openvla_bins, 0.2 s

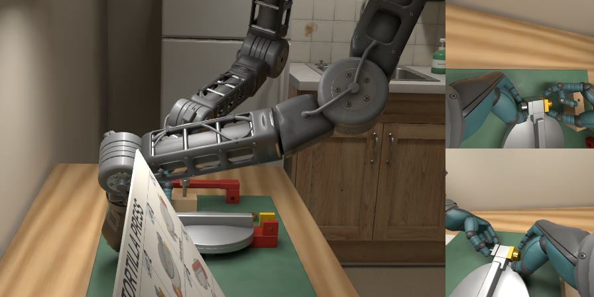R -136 123 1271, 16 88 -45, -99 16 -4, 18, tips 15 24 124, 15 70 125, 6 43 74, -10 40 66. L -132 148 1196, 49 29 82, 66 -74 -13, 15, tips 15 -26 124, 15 -68 125, 6 -44 73, -10 -41 66. Base. Camera 496, 4 -97 -25

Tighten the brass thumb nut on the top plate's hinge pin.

128 128 128 124 119 165 49 128 128 128 128 128 128 128 128 128 128 128 128 127 128 128 131 138 91 39 128 128 128 128 128 128 128 128 128 128 128 128 128 128 128
